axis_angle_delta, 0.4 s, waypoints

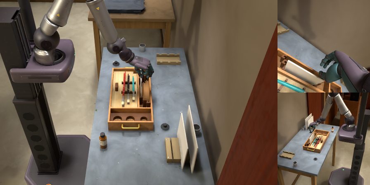R 518 2 171, 16 0 -99, 99 -2 16, 15, tips 15 32 124, 24 61 125, 6 62 125, -10 40 66, -22 39 60. Base. Camera 446 -1165 1108, 3 74 -67, 100 -2 2

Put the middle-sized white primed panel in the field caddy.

position: 6.4 -14.9 1.5; rotation: -0.03 -0.99 0.16 2.7; gripper: 1.4; thumb: 0.0 0.0 0.0; index: 0.0 0.0 0.0; middle: 0.0 0.0 0.0; ring: 0.0 0.0 0.0; little: 0.0 0.0 0.0
base: 0.0 0.0 0.0
